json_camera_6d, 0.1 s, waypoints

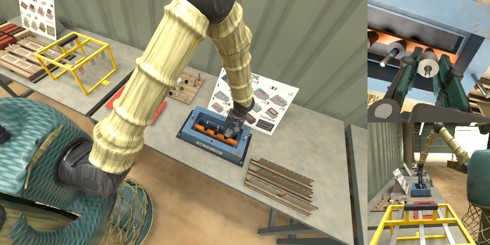R 245 47 912, -5 57 82, 90 39 -21, 31. Base. Camera 863, 5 -57 -82
{"arm": {"position": [0.245, 0.047, 0.912], "rotation": [0.441, -0.724, 0.530, 0.896, 0.389, -0.214], "gripper": 0.031}, "base": [0.000, 0.000, 0.000]}

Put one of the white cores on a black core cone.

{"arm": {"position": [0.245, 0.048, 0.913], "rotation": [0.439, -0.726, 0.529, 0.897, 0.389, -0.211], "gripper": 0.047}, "base": [0.000, 0.000, 0.000]}
